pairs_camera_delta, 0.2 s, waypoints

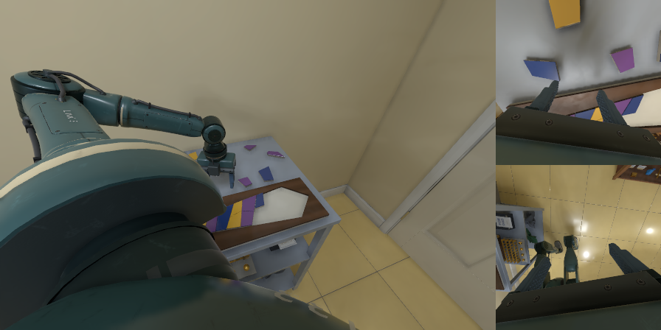R 393 230 46, 0 76 64, 62 51 -60, 110. L -96 63 612, 0 76 65, 99 8 -9, 72. Base. Head 52 40. Camera 502, 0 -77 -64

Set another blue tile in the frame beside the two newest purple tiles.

R: position x=+0 y=+0 z=+0 | L: position x=-50 y=-5 z=+16 rotation rx=+0.0 ry=-15.9 rz=-13.4 | base forward=+0 left=+0 turn_left=+0.0
